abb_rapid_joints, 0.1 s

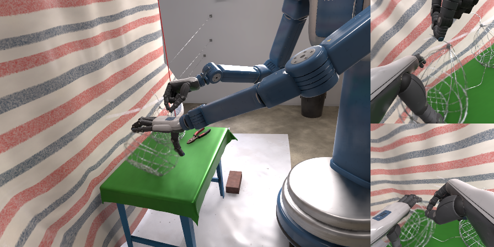R joints -7 25 3 114 2 -40 72, 727 -400 279, 66 35 -67, 66 -69 29, 0, tips 27 56 177, 30 72 173, 7 57 91, -14 54 83, -31 53 77. L joints 63 -5 -104 50 -17 -14 96, 831 -326 156, 34 -33 -88, -59 66 -48, 136, tips 19 51 150, 27 -186 147, 6 -180 153, -17 -190 140, -42 -174 123. Torso joints 351. Camera 1090 710 741, -33 -84 -43, -90 41 -12
T_ROB_R: MoveAbsJ [-7.2,25.0,2.8,114.2,1.9,-40.3,72.1], vmax, fine, tool0;
T_ROB_R: g_MoveTo 0.0;
T_ROB_R: Set_thumb [26.7,55.9,176.8];
T_ROB_R: Set_index [29.9,71.5,173.3];
T_ROB_R: Set_middle [7.4,57.1,90.9];
T_ROB_R: Set_ring [-13.7,53.5,83.4];
T_ROB_R: Set_little [-31.3,53.3,77.1];
T_ROB_L: MoveAbsJ [62.6,-5.2,-104.2,50.0,-16.6,-14.3,96.0], vmax, fine, tool0;
T_ROB_L: g_MoveTo 136.3;
T_ROB_L: Set_thumb [18.9,51.0,150.0];
T_ROB_L: Set_index [27.3,-186.1,146.8];
T_ROB_L: Set_middle [6.0,-180.4,152.7];
T_ROB_L: Set_ring [-17.2,-189.7,140.2];
T_ROB_L: Set_little [-42.2,-173.7,123.2];
Set_torso [351.1];

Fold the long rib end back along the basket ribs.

T_ROB_R: MoveAbsJ [-5.9,24.1,2.1,112.9,1.6,-40.0,71.4], vmax, fine, tool0;
T_ROB_R: Set_thumb [28.0,66.8,173.0];
T_ROB_R: Set_index [29.3,64.0,169.9];
T_ROB_R: Set_middle [7.4,57.1,90.8];
T_ROB_R: Set_ring [-13.8,53.6,83.4];
T_ROB_R: Set_little [-31.0,53.6,77.0];
T_ROB_L: MoveAbsJ [61.9,-6.0,-104.5,48.4,-16.6,-13.8,96.0], vmax, fine, tool0;
T_ROB_L: Set_thumb [21.1,45.7,154.2];
T_ROB_L: Set_index [29.3,-177.9,152.9];
T_ROB_L: Set_middle [5.2,-180.5,152.9];
T_ROB_L: Set_ring [-17.6,-184.8,143.4];
T_ROB_L: Set_little [-42.1,-173.7,123.2];
